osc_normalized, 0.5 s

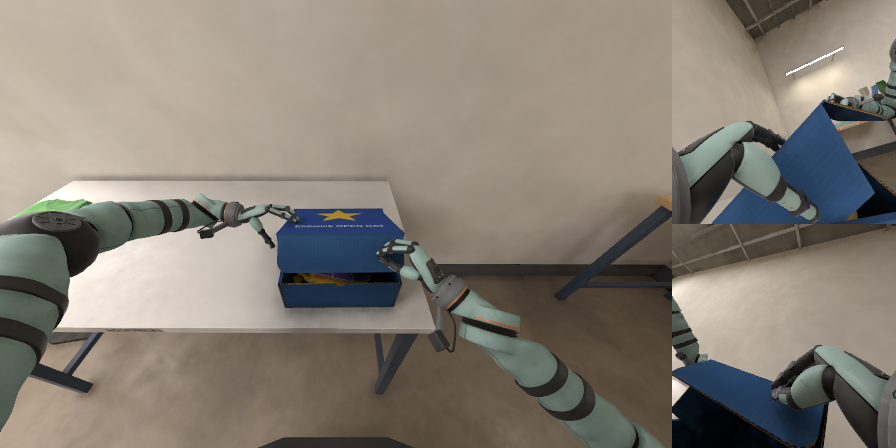R 435 -92 236, 51 75 -41, 52 11 85, 0, tips 12 37 104, 18 44 105, 3 42 105. L 556 135 186, -30 -72 -63, -33 70 -64, 79, tips 12 6 104, 17 -85 105, 3 -86 105. Base. Head 0 35. Camera 143 0 583, 75 0 -67, 0 -100 0

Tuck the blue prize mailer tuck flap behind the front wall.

[0.002, 0.151, 0.002, -0.038, -0.020, -0.083, 0.99, 0.000, 0.000, 0.000, 0.000, 0.000, 0.000, 0.000, 0.000, 0.000, -0.003, 0.005, -0.003, 0.000, 0.000, 0.000, -0.93, 0.000, 0.000, 0.000, 0.000, 0.000, 0.000, 0.000, 0.000, 0.000, 0.000, 0.000, 0.000, 0.000, 0.000]
